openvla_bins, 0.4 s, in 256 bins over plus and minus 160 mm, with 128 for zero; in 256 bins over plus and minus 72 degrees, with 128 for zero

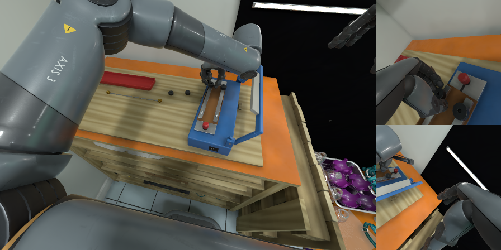R 389 -165 328, 0 61 80, -7 -79 60, 96, tips 17 -13 122, 29 106 123, 6 107 125, -18 107 121. L 101 -178 600, 0 60 80, 71 56 -43, 26, tips 17 -25 124, 25 -67 125, 6 -68 125, -13 -41 59. Base. Camera 482, 0 -60 -80

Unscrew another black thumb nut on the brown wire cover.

128 128 128 128 128 128 255 128 128 128 128 128 128 128 128 128 128 128 128 128 128 128 128 178 194 73 128 128 128 128 129 128 128 129 128 128 128 132 128 128 128
